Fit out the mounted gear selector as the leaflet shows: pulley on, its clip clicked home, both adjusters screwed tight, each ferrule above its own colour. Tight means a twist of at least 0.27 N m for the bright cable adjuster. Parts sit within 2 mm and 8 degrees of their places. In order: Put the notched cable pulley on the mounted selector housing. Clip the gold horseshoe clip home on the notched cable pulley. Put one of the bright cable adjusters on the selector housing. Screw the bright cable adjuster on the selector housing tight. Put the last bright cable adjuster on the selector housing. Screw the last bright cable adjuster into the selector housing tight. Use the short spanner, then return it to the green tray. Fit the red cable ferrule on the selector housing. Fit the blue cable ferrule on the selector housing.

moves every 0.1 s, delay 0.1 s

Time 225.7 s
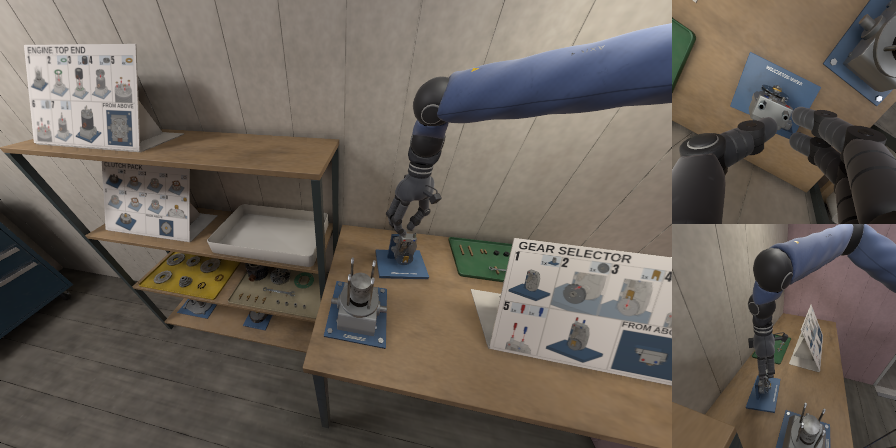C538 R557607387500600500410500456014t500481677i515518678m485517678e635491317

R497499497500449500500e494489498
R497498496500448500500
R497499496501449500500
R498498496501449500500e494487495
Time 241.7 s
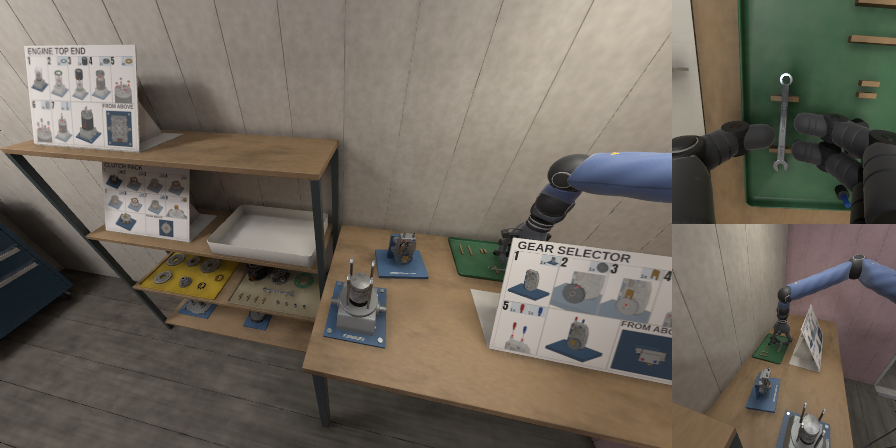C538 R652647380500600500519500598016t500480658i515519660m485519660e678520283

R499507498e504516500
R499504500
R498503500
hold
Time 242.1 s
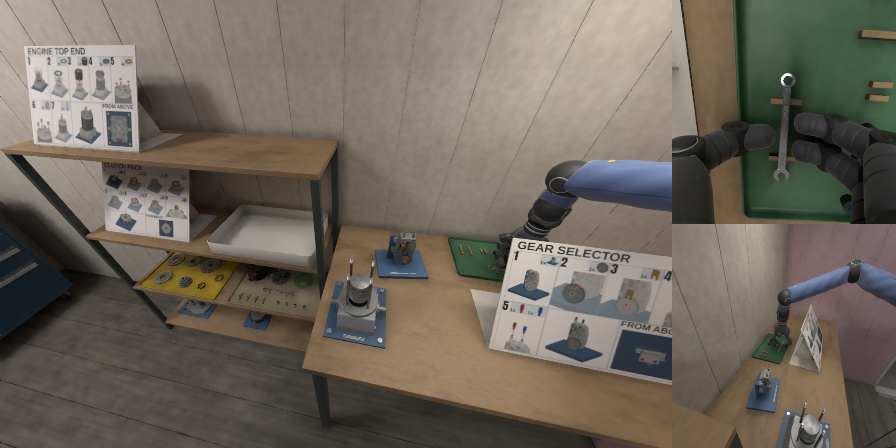C538 R652651380500600500519500598016t500480659i515519660m485519660e679525283

hold
Rt500503500i500497500m500497500
Rt500505500i500495500m500495500
hold
Rt500504500i500495500m500495500
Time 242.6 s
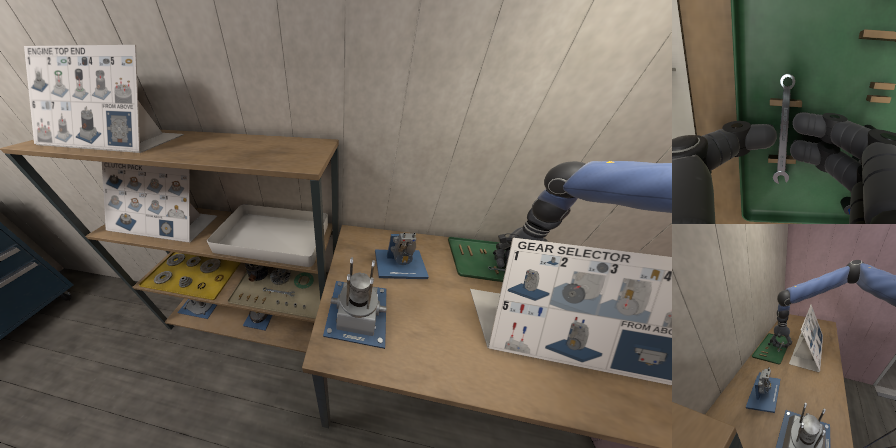C538 R652652380500600500519500598012t500482659i515517660m485517660e679525283

Rt500503500i500495500m500495500
Rt500503500i500495500m500495500
Rt500504500i500495500m500495500
R499499499t500504500i500496500m500496500
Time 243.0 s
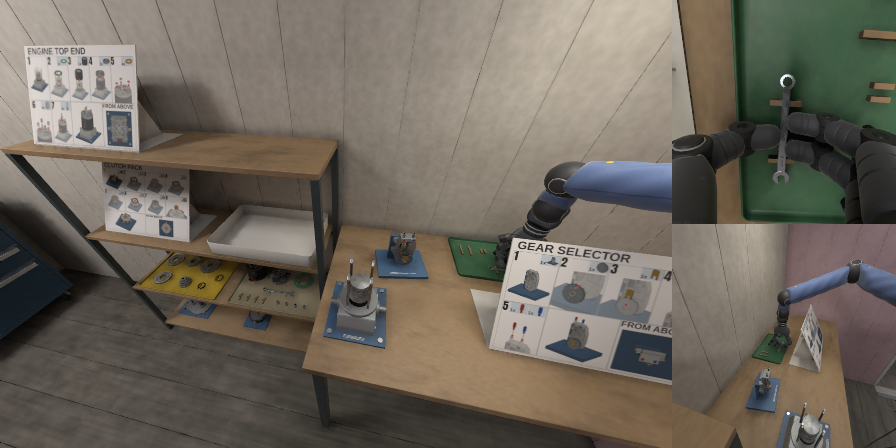C538 R652652380500600500519500598002t500486659i515511660m485511660e679525283

R499499499t500501499i500499499m500499499
Rt500502497i500498498m500498498
Rt500503497
Rt500504497i500497498m500496498
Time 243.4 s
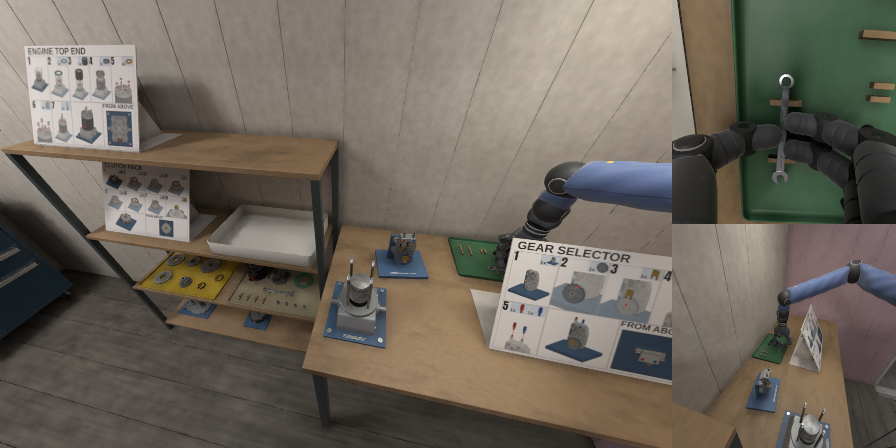C538 R652652380500600500519500598001t500486659i515510660m485510660e679525283

Rt500504498i500497499
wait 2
R499496499t500505497i500496498
R499493499t500508496i500494497m500493497
R499490500t500510494i500492496m500492496
R498489500
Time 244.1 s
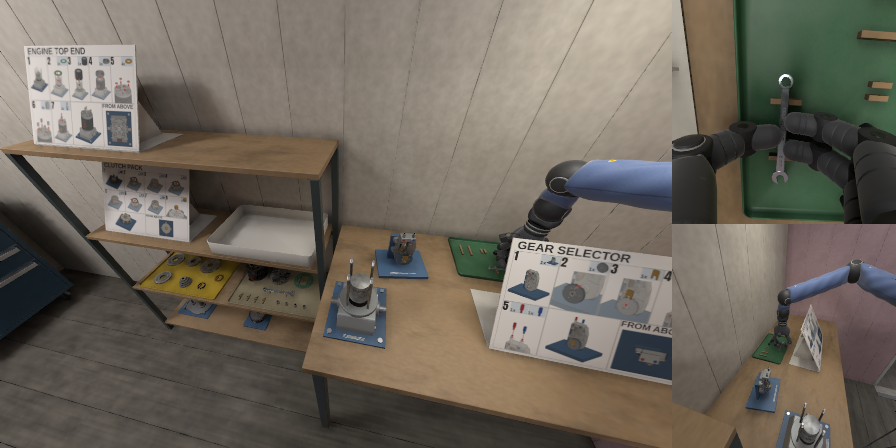C538 R652650380500600500519500598001t500487659i515510660m485510660e679525283

R498489499
R499489499
R500489499
R499489499
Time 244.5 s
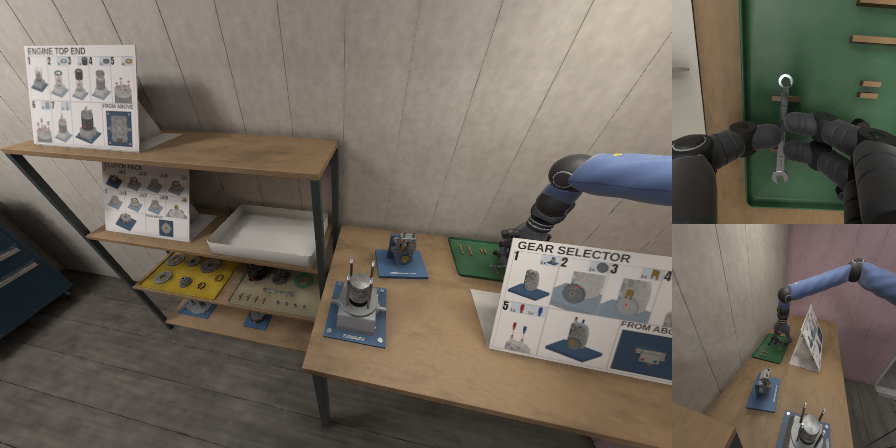C538 R652646380500600500519500598001t500487659i515510660m485510660e679523282

R498492499
hold
R499498500
hold
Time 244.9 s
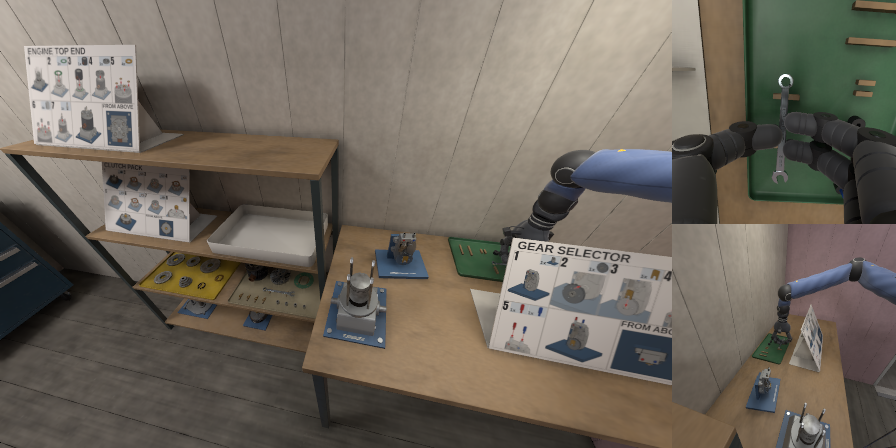C538 R652644380500600500519500598001t500487659i515510660m485510660e680522281

hold
hold
R495489499501498500500
R488479500503495499500e500490495
R475472501506489497500e499485494
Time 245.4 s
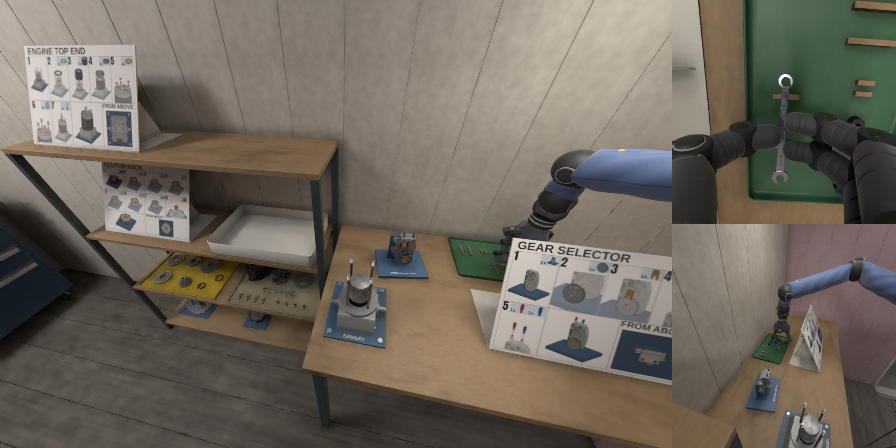C538 R651643380500600500518500598001t500487659i515510660m485510660e679522281

R461469501509482496500e500486492
R452466502511478495500e499485492
R450464503511477494500e497483495
R449466502510477493500e494482500
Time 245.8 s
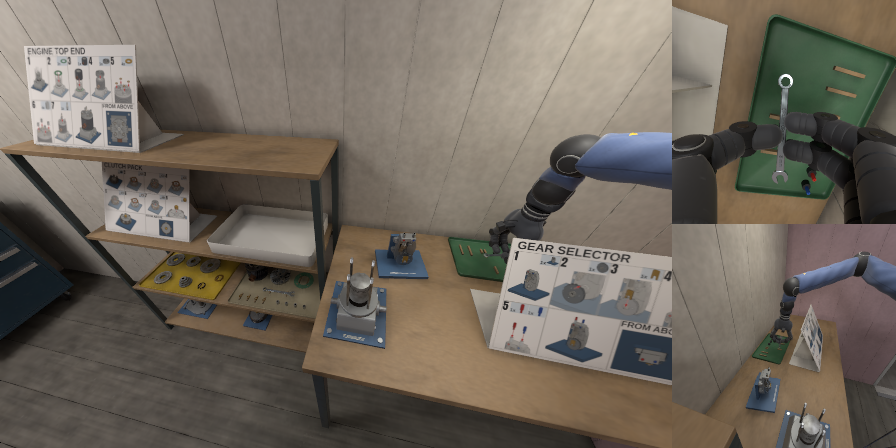C538 R637631381504599513494487599001t500487659i515510660m485510660e679514277

R447467501509476492500e492481503
R444469498507475491500e487478509
R444473494504475491500e483478515
R442477491499473491500e478477521
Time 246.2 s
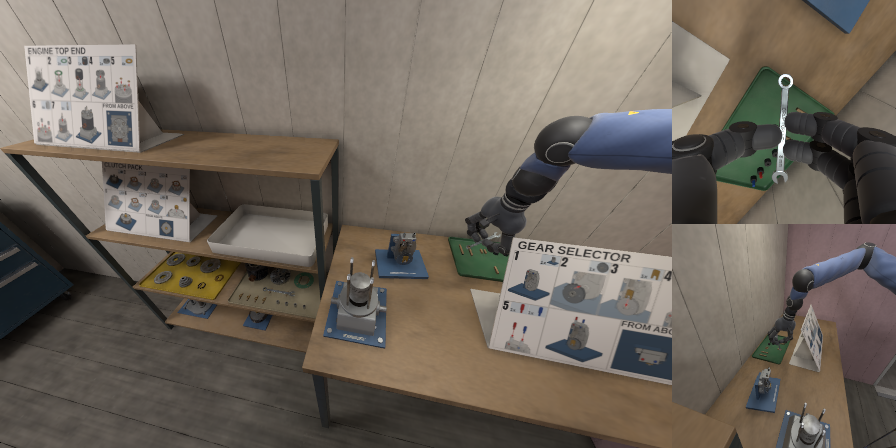C538 R616617382508596528458478588001t500487659i515510660m485510660e675505279

R441482487495472492500e473477526
R441488483490472493500e469478530
R442494480487473495500e467481532
R443498478484472497500e466486533
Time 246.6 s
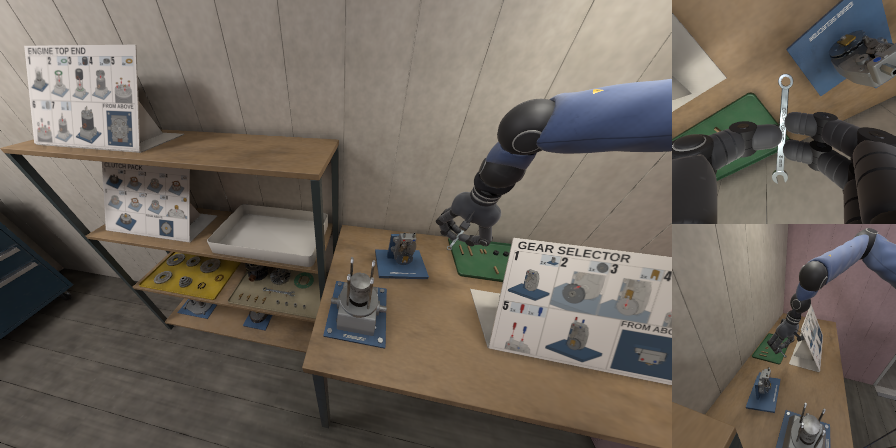C538 R592610377509596526425489565001t500487659i515510660m485510660e663494290

R445500477482472498500e465490534
R452502479484476500500e469495530
R460504483486480501500e474498526
R474507491491487501500
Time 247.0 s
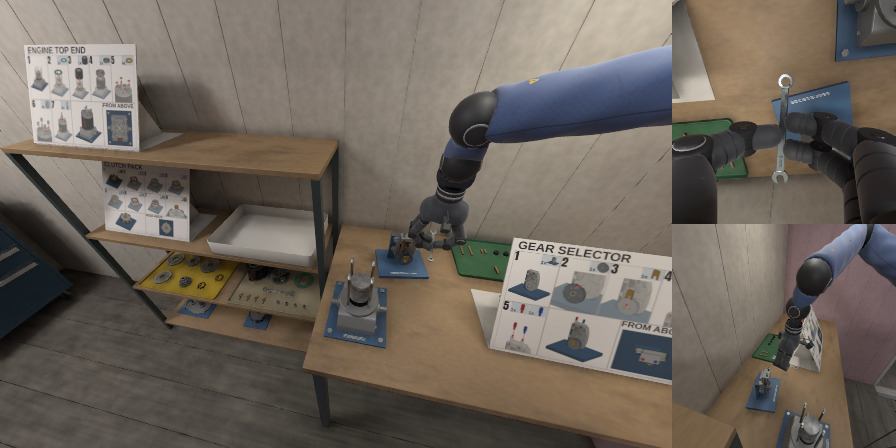C538 R570610367506600507405504532001t500487659i515510660m485510660e648488304

R486510498495494501500
R495507501
R498502501499500501500
hold
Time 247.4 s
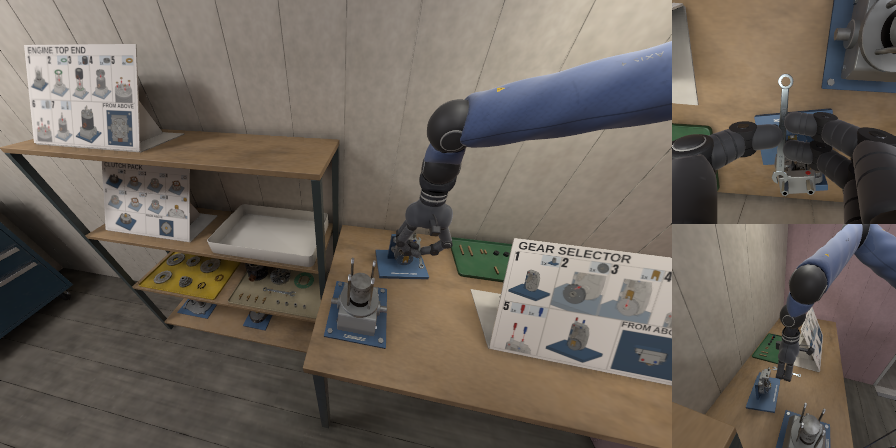C538 R563614365505600499402505520001t500487659i515510660m485510660e643489310

hold
R498498502500500501500
R498498506500500502500
R498499505500500502500
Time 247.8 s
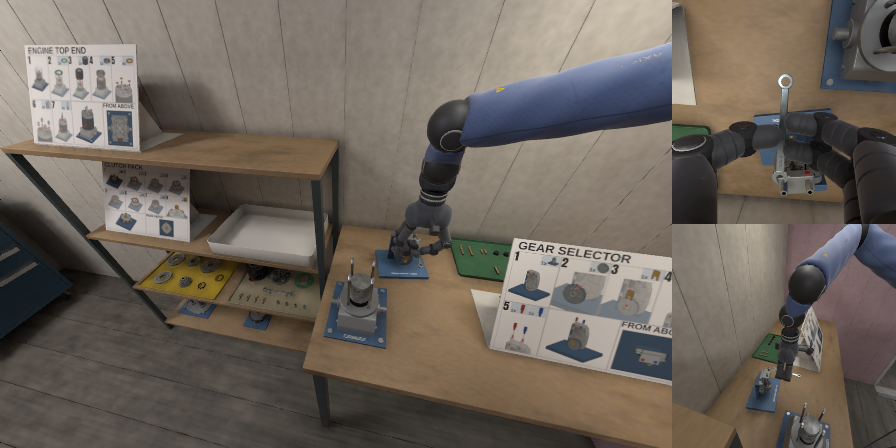C538 R562614366504600499402504520001t500487659i515510660m485510660e643489310

R499499501
hold
hold
R499499501
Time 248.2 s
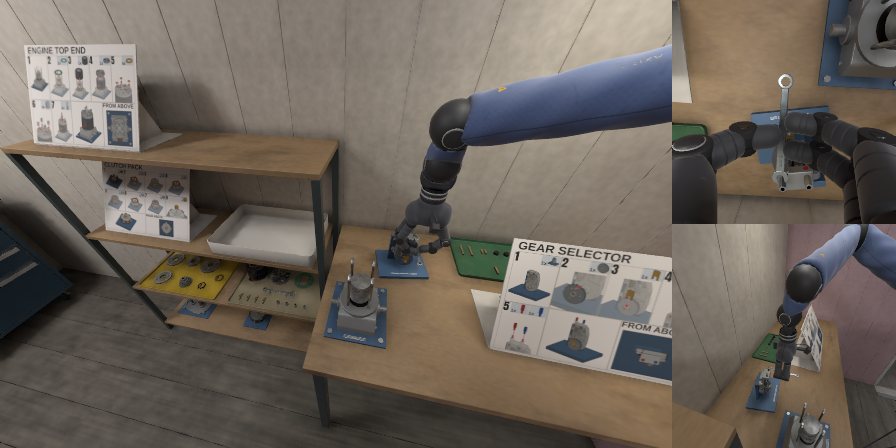C538 R562614367502600499402502520001t500487659i515510660m485510660e644490309

R499499503
R499499503
R498499503
R498499503
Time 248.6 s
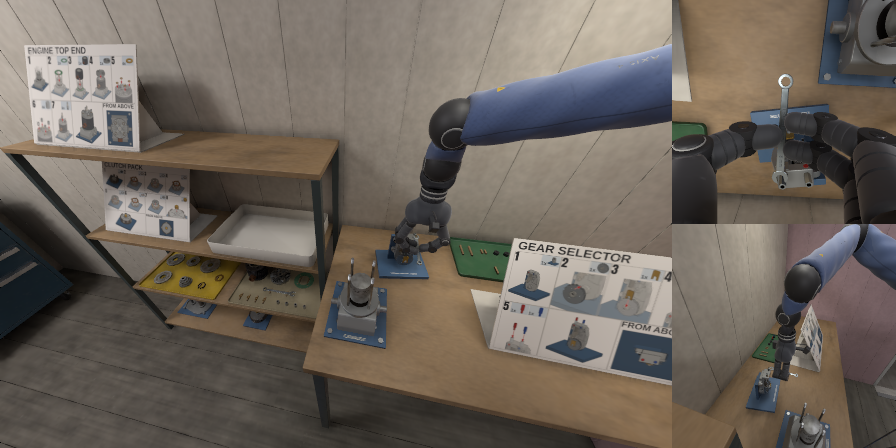C538 R562614368502600499402502520001t500487659i515510660m485510660e643491310

R498498504
R499499504
R499499504
hold
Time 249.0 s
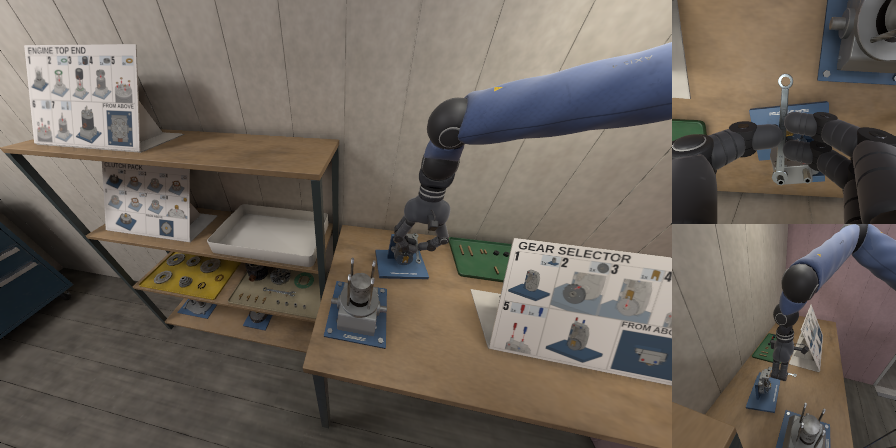C538 R562614370502600499402502520001t500487659i515510660m485510660e643491311

hold
hold
R495498500500506499500
R492498501500513499500
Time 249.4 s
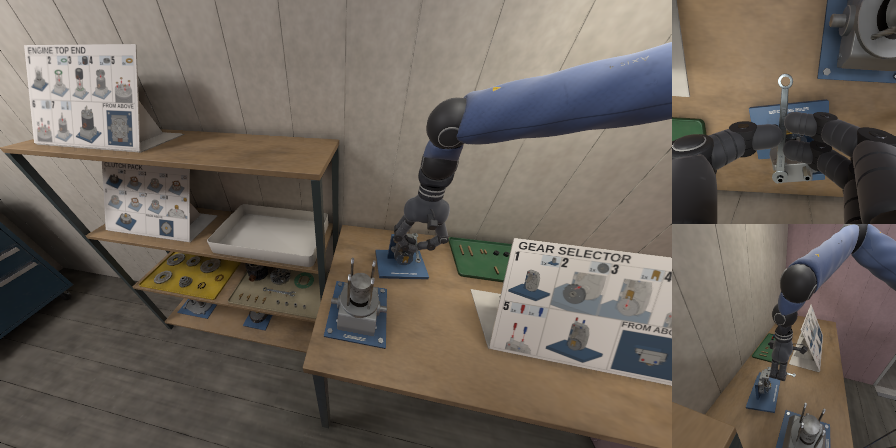C538 R562614370502600499402502520001t500487659i515510660m485510660e642491311

R490499502500516500500e496503505
R491499502500516500500
R492498503500516500500
R491499503500516500500
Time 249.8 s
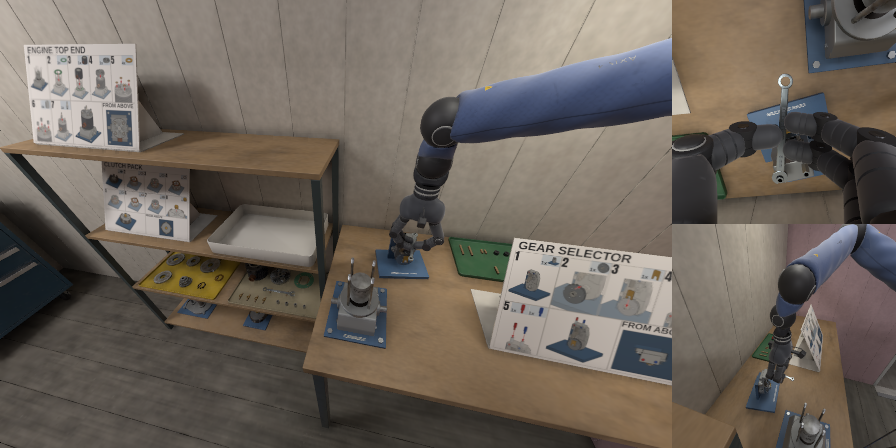C538 R559614371502600498408503539001t500486659i515509660m485510660e640491313

R491499504500516500500
R492499504500516500500
R493499504500513500500
R494499503500509500500
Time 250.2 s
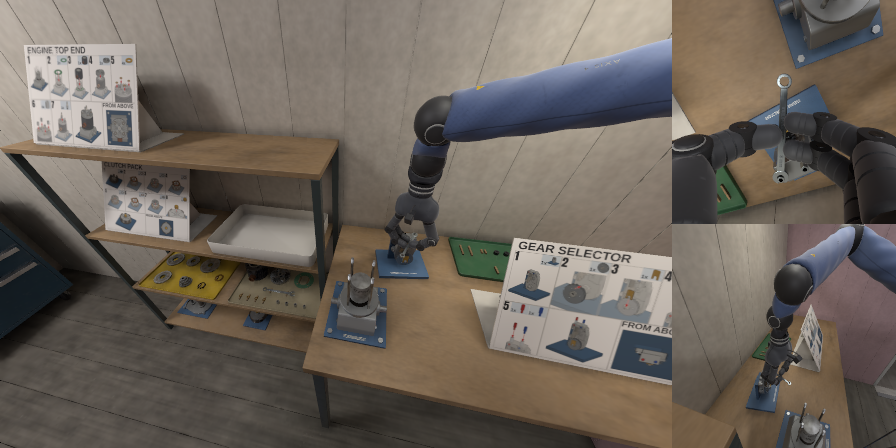C538 R556614373502600497420503559001t500486659i515509660m485510660e638493316

R495499502500508500500e499502502
R495498502500508500500e499502502
R495498502500508500500e500503502
R496499502500507500500e501504502
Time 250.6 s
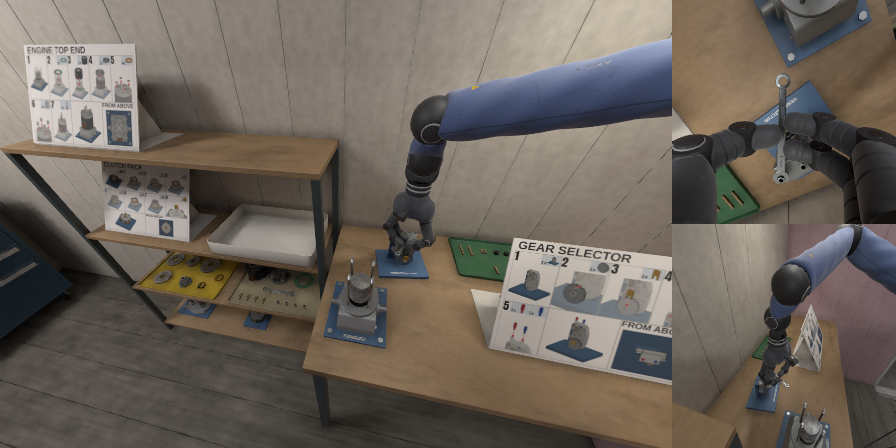C538 R555614374502600497427503569001t500486659i515509660m485510660e637494317

R496499502e502503501
Re501503501
hold
R498498500
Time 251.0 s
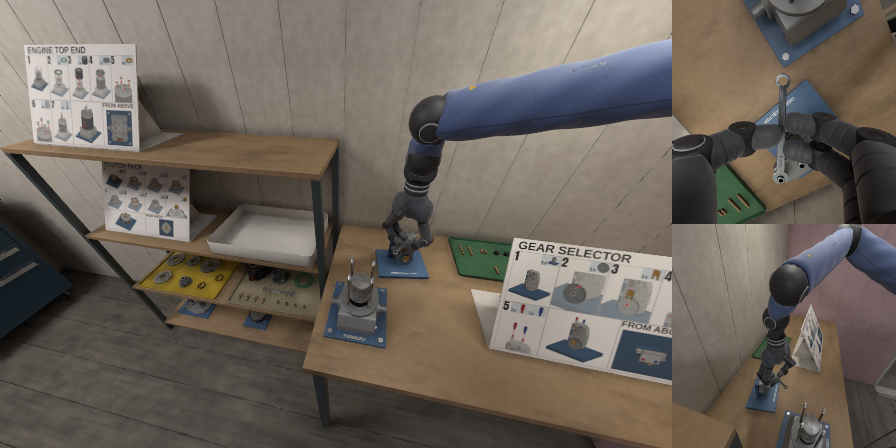C538 R554614375501600497432503573001t500486659i515509660m485510660e637494318

R498498500500501500500
R497498501500504500500
R496499503501507500500
hold
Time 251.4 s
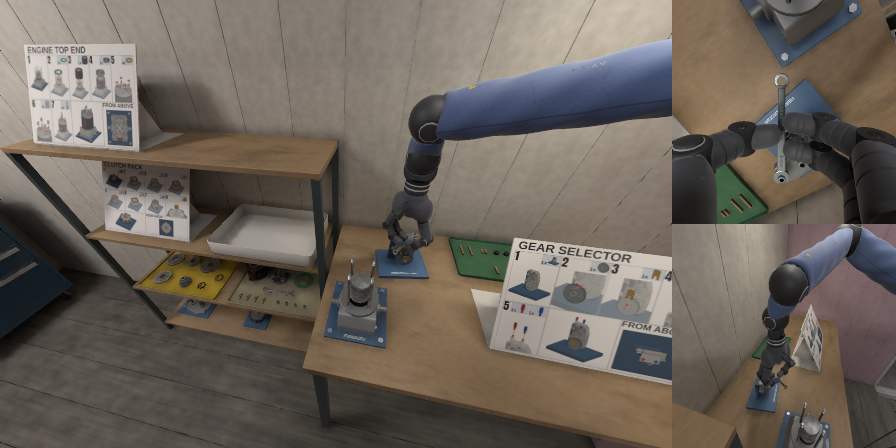C538 R554614375501600497434503575001t500485660i515508660m485510661e637494318

R496498502
R496498501500501500500t500513492
hold
hold
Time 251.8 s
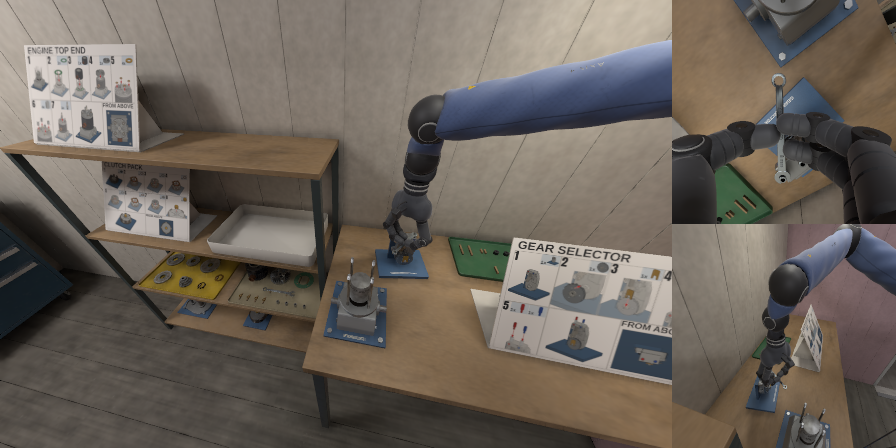C538 R554614375501600497436503577000t500485660i515502656m485510661e637495318

R498499500500497501500
R499499498500493501500m500493496
R500498497501491500500
R501498497501491500500
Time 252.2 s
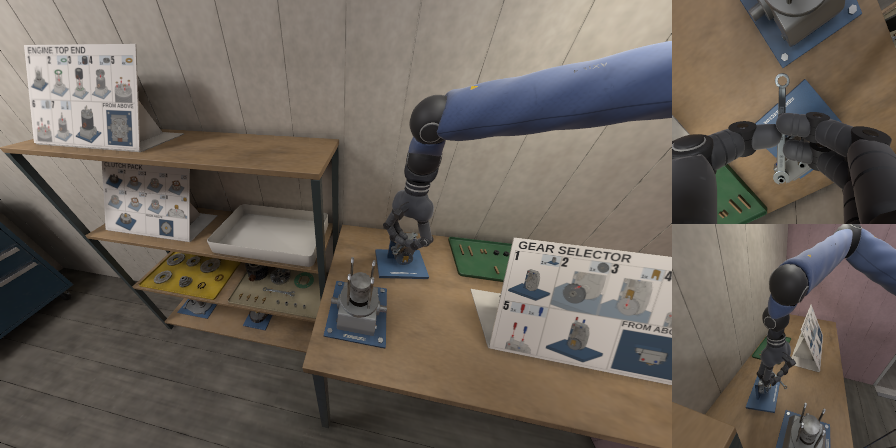C538 R554614375501600497431503573000t500486660i515502656m485510661e637495318

Rm500492496
R499499498500498500500
R499499499t500511493i500498500m500490496
hold
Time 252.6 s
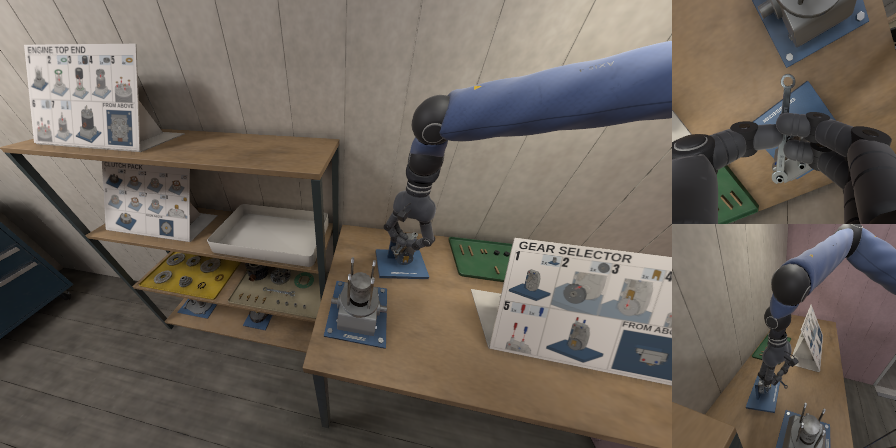C538 R555614374501600498427502568000t500488659i515502656m485511661e638495317

hold
R500498498500496500500e499497499
R501499497500493500500
R501499497500495499500
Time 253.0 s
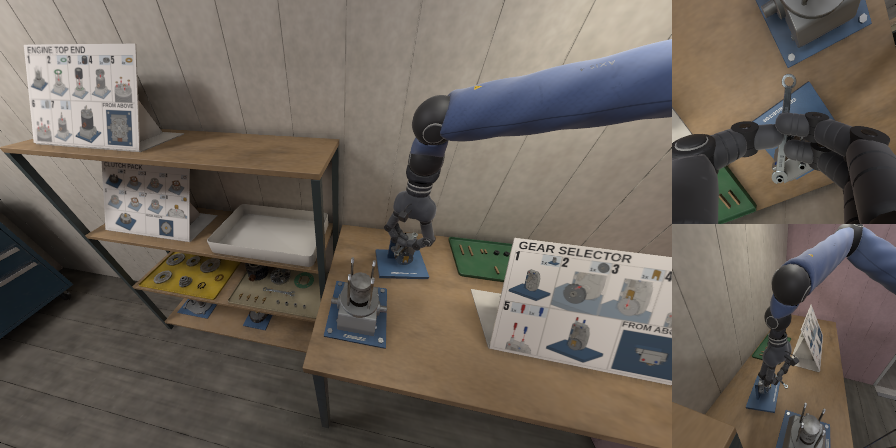C538 R555614374501600498424502565000t500488660i515501657m485511661e638494316

Rt500511492i500498499m500488494
hold
hold
hold
R498499497
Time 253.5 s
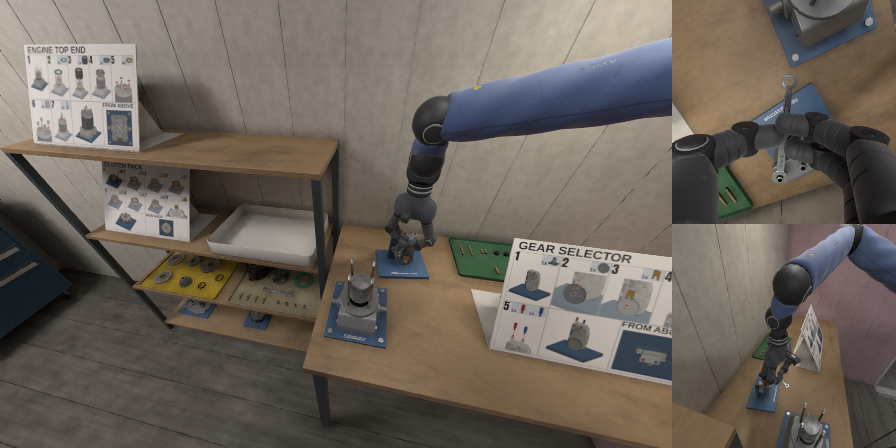C538 R556614374502600498422503563000t500488659i515501657m485511661e638493316

R497499495
R496499493
R495498492
R494498491
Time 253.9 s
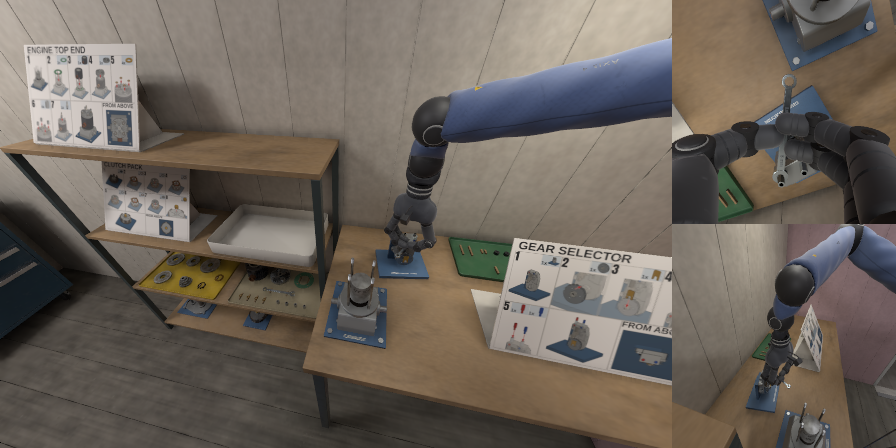C538 R555614372502600498422503563000t500488659i515501657m485511662e638493316

R494498490
R496499493
R498499497t500509495m500486491
hold
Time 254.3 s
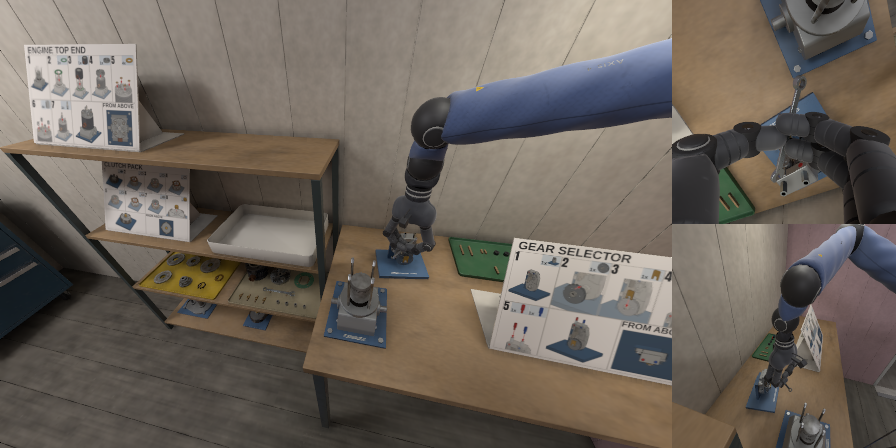C538 R554614369502600498422503563000t500491657i515502656m485512663e638493316

Rt500506497m500485490
R499498499500500501500
R498492499501498503500
R499487498503497506500t500505498i500499500m500489492e518499484
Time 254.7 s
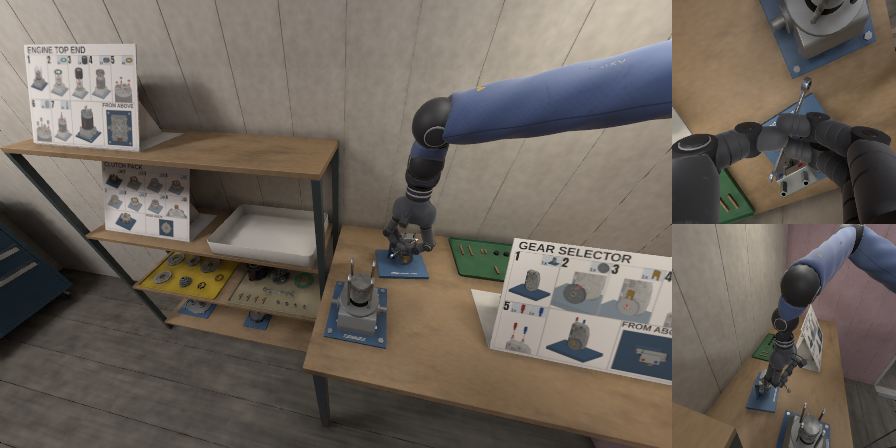C538 R554614369501600498422502563000t500492655i515502656m485510664e639493315

R499489496507494512500e535503470
R499494494511491518500e554519458
R499498494513490521500e563535453
R500499495515490522500e563545450
